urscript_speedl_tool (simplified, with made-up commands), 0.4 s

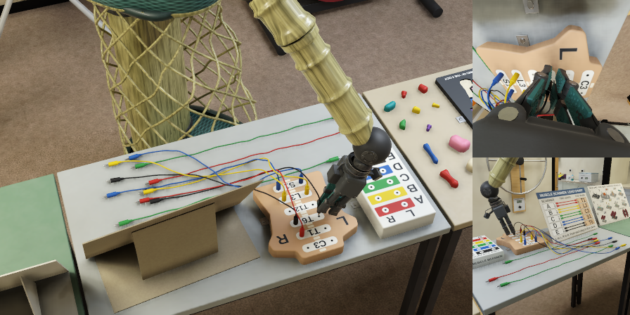R 200 1383 1078, -35 94 0, -1 0 -100, 11. Camera 1464, -2 74 67, 100 2 0

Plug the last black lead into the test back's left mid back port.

speedl(in_tool([0.008, 0.001, 0.023, 0.00, 0.00, 0.00]), a=5)
rq_move(255)
